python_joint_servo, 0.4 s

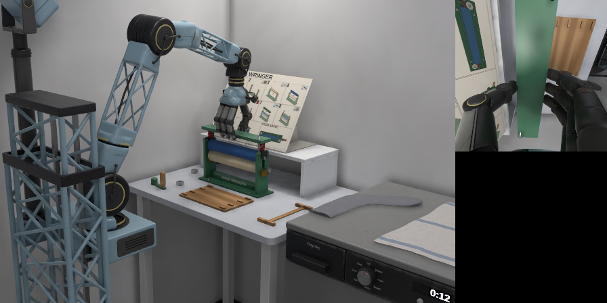R joints 10 18 17 92 -5 71 -172, 699 43 221, -1 1 -100, -100 1 1, 50, tips 0 -38 176, 30 36 178, 0 35 178, -30 35 178. Torso joints 288. Camera -938 -1503 754, 69 67 -26, 70 -72 0
arm.servo_j([0.173, 0.320, 0.298, 1.600, -0.083, 1.240, -2.996])
arm.gripper.move(0.050)
arm.move_thumb(0.000, -0.038, 0.176)
arm.move_index(0.030, 0.036, 0.178)
arm.move_middle(0.000, 0.035, 0.178)
arm.move_ring(-0.030, 0.035, 0.178)
torso.move(0.288)

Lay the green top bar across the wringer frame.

arm.servo_j([0.173, 0.321, 0.299, 1.605, -0.084, 1.234, -2.996])
arm.gripper.move(0.036)
arm.move_thumb(0.000, -0.014, 0.168)
arm.move_index(0.030, 0.022, 0.175)
arm.move_middle(0.000, 0.022, 0.175)
arm.move_ring(-0.030, 0.022, 0.175)
